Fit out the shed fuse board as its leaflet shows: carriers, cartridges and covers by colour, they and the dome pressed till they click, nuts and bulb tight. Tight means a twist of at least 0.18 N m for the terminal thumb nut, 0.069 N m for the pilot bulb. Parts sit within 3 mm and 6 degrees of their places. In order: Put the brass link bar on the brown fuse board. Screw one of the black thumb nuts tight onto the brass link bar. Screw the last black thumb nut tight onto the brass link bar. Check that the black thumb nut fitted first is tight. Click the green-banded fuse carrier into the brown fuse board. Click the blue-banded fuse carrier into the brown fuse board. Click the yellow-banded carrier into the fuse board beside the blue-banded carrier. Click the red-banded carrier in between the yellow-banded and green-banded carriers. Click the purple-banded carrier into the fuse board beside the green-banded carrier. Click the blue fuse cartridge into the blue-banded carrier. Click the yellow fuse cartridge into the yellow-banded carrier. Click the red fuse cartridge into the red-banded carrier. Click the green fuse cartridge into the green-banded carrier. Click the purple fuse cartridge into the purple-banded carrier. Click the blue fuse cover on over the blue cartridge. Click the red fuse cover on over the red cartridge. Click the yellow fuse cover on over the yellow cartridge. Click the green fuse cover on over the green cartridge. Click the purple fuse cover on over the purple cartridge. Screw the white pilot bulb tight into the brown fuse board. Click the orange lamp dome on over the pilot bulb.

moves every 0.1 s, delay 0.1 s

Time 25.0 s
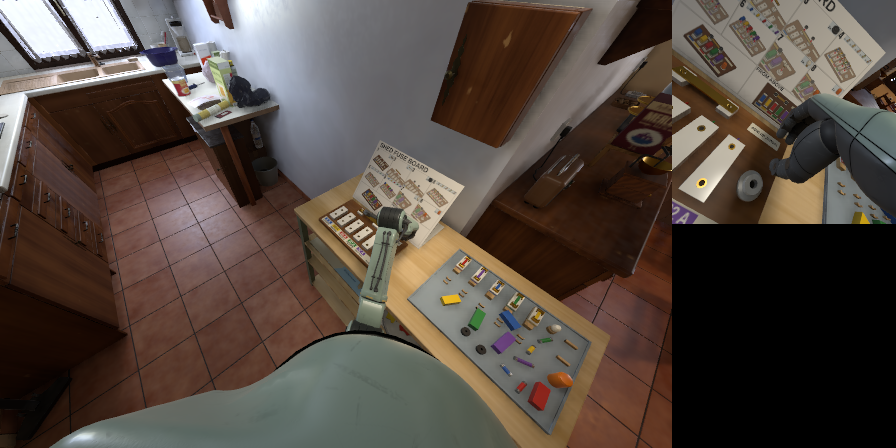C549 R558683380500600501574500568038t519528649i531585650m508584650r486549579e514662284

R526501453499497500500
R527501453500497500500
R527501453500497500500
R526501453499498500500
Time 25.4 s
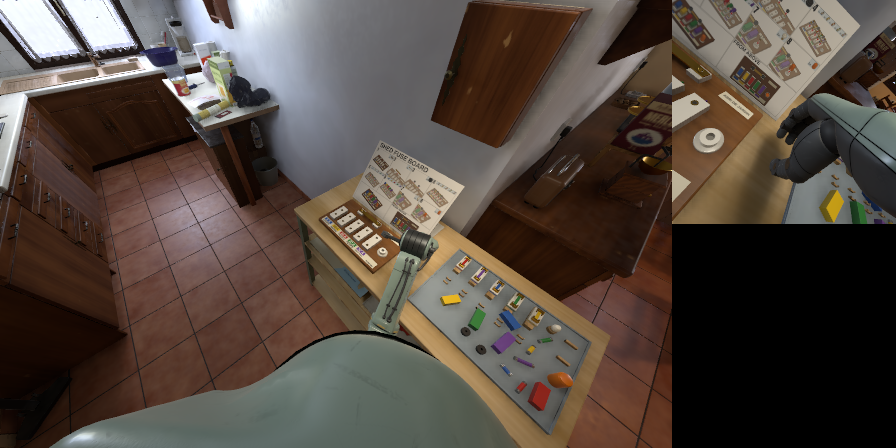C549 R572684357500600501570499572038t519528649i531585650m508584650r486549579e515668266

R526501454499498500500
R526500454499497500500
R526500453499497500500
R526501453499498500500
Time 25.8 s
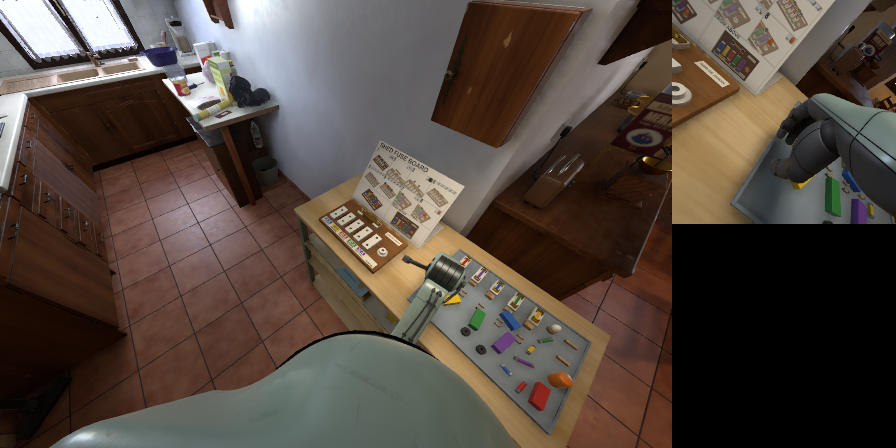C549 R583684336500600501567500575038t519528649i531585650m508584650r486549579e515669256

R526501454499498500500
R525501454499497500500
R526500454499497500500
R526500454499498500500
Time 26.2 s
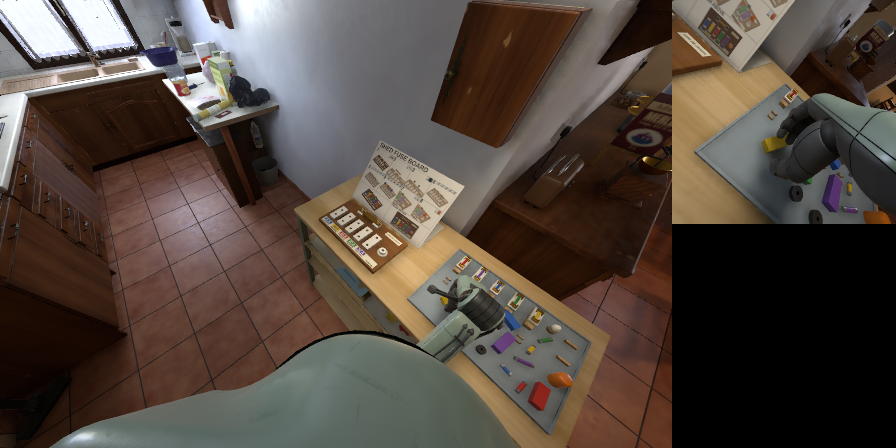C549 R595684315500600501563500578038t519528649i531585650m508584650r486549579e516670250

R526500453499498500500
R526501454500497500500
R526502454499497500500
R523506460499498499500
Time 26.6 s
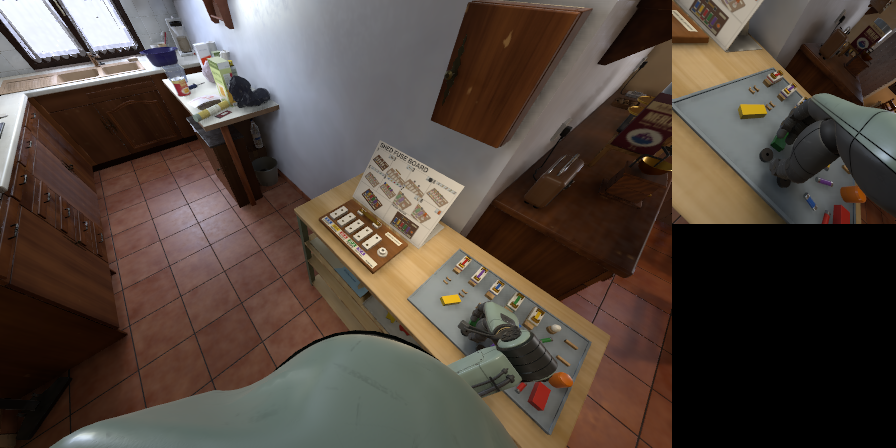C549 R606685295500600501560500580038t519528649i531585650m508584650r486549579e520670247

R516511472
R508510484499499500500
R503505494
hold
